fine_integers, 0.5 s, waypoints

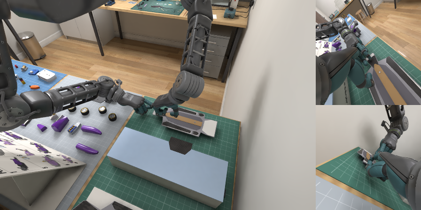R 214 -25 859, 47 0 -88, 88 -1 47, 0, tips 33 78 95, 29 110 121, 6 40 64, -10 38 58. L 321 -33 909, 13 -2 -99, 99 -9 14, 15, tips 17 -26 106, 17 -68 107, 6 -44 74, -10 -40 66. Base. Camera 468 -461 1470, -27 62 -74, 92 38 -2
21449,-2480,85873,19527,19389,4886,0,3298,7837,9471,2886,11033,12088,560,4006,6397,-998,3763,5842,32091,-3333,90921,22338,20462,1258,1544,1712,-2555,10622,1708,-6833,10749,644,-4364,7433,-1003,-3994,6584,0,0,0

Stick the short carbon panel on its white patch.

21001,-2487,85819,19531,19393,4873,0,3266,7791,9438,2847,10922,12143,558,4009,6389,-996,3766,5834,32091,-3338,90923,22339,20462,1261,1527,1704,-2549,10621,1665,-6840,10748,641,-4360,7438,-1002,-3993,6592,8,0,0
